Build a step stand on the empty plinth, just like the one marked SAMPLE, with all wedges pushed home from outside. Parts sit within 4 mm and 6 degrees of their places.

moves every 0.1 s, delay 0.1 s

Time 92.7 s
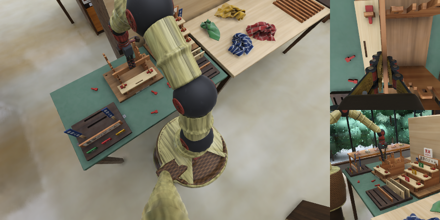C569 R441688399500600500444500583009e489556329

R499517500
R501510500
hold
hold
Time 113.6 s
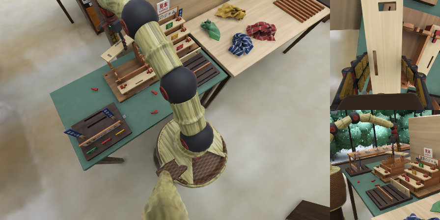C569 R425676430500600500582500443071e479574345

R508496485500456500500
R508496485499456500500
R509496485499457500500
R508496485500457500500
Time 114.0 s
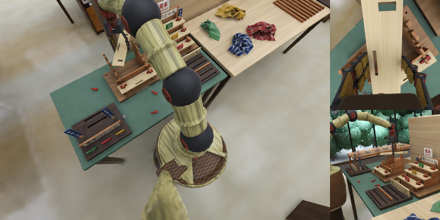C569 R428675424500600500600500508071e482567341

R509498484500457500500
R508497485500456500500
R508496486500456500500
R508497485500457500500
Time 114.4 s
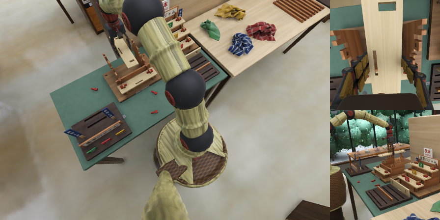C569 R431674418500600500577500563071e484563336

R508497485500457500500
R508497485500457500500
R508498485500456499500
R508500485500456500500
